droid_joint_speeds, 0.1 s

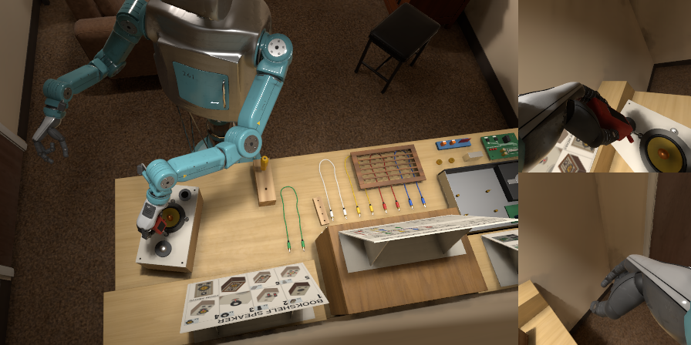R joints 3 33 18 116 37 -63 63, 500 -391 1127, 55 54 -64, 70 -71 0, 20, tips 15 22 124, 16 71 125, 6 43 74. L joints 68 -1 -44 62 24 -82 31, 622 17 1146, -2 1 -100, -99 17 2, 36, tips 14 -21 124, 25 -72 125, 7 -72 126. Torso joints 459. Base. Camera 805 369 2238, -38 -7 -92, -28 96 4

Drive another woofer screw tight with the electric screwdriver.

[0.05, 0.00, -0.05, -0.05, -0.02, 0.00, 0.00, 0.79, 0.000, 0.000, 0.000, 0.000, 0.000, 0.000, 0.000, 0.000, 0.000, 0.03, -0.03, 0.01, -0.12, 0.01, 0.06, -0.04, 0.79, 0.000, 0.000, 0.000, 0.000, 0.000, 0.000, 0.000, 0.000, 0.000, -0.001, 0.000, 0.000, 0.00]
